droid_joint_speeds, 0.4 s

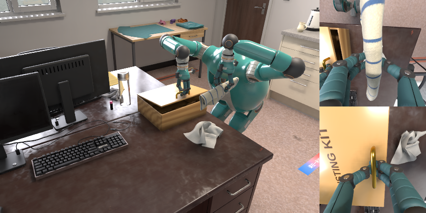R joints 138 38 -81 84 111 -87 -14, 500 62 174, 0 11 -99, -1 99 11, 0, tips 0 -3 142, 12 0 144, -12 0 143. L joints 155 92 -89 116 -57 103 149, 403 256 265, 1 -1 -100, 0 100 -1, 23, tips 0 22 145, 12 -19 147, -12 -16 147. Torso joints 325. Base. Camera 1295 1003 810, -48 -71 -51, -83 56 1

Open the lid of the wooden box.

[-0.04, 0.35, 0.23, 0.19, 0.13, 0.12, -0.07, 1.00, 0.000, 0.000, 0.000, 0.000, 0.000, 0.000, 0.000, 0.000, 0.000, 0.00, 0.00, 0.00, 0.00, 0.00, 0.00, 0.00, 0.93, 0.000, 0.000, 0.000, 0.000, 0.000, 0.000, 0.000, 0.000, 0.000, -0.001, 0.000, 0.000, 0.000]
